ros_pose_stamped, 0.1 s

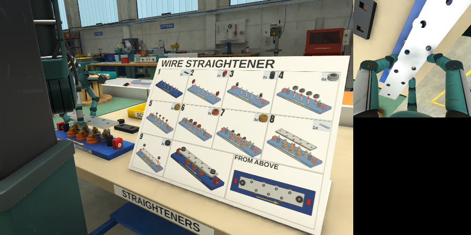R 390 125 89, 0 0 -100, -86 52 0, 71, tips 0 -44 154, 38 22 153, -38 22 153. Base. Camera -318 -270 295, 95 12 -28, 11 -99 -5
pose: {position: {x: 0.3899, y: 0.1251, z: 0.0895}, orientation: {x: 0.491, y: -0.871, z: -0.002, w: 0.000}}
gripper: {position: 0.0712}
thumb: {thumb_x: 0.0000, thumb_y: -0.0439, thumb_z: 0.1541}
index: {index_x: 0.0379, index_y: 0.0219, index_z: 0.1533}
middle: {middle_x: -0.0382, middle_y: 0.0221, middle_z: 0.1532}
base: {forward: 0.0000, left: 0.0000, turn_left: 0.000}

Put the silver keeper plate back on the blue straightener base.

pose: {position: {x: 0.3900, y: 0.1251, z: 0.0885}, orientation: {x: 0.489, y: -0.872, z: 0.001, w: 0.001}}
gripper: {position: 0.0567}
thumb: {thumb_x: 0.0000, thumb_y: -0.0060, thumb_z: 0.1403}
index: {index_x: 0.0161, index_y: 0.0096, index_z: 0.1474}
middle: {middle_x: -0.0166, middle_y: 0.0093, middle_z: 0.1473}
base: {forward: -0.0001, left: 0.0000, turn_left: 0.000}
